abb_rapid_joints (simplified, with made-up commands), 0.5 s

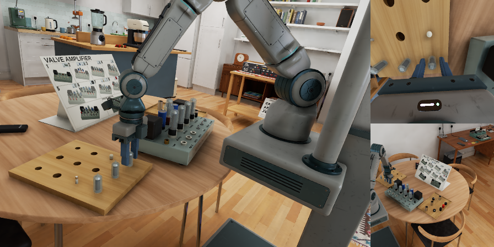R joints -46 44 6 106 -8 31 38, 373 388 773, -1 0 -100, 33 -94 0, 37. Torso joints 484. Base. Camera -99 772 1128, 56 -75 -35, -77 -63 13
MoveAbsJ [-46.3,44.4,6.1,105.8,-8.3,30.7,38.5], v10, fine, tool0;
g_MoveTo 36.5;
Set_torso [484.4];
Set_base [0.0,0.0,0.0];

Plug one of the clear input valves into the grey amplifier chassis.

MoveAbsJ [-46.2,43.2,6.3,106.0,-8.1,31.7,38.3], v10, fine, tool0;
g_MoveTo 0.0;
Set_base [0.1,0.0,0.0];
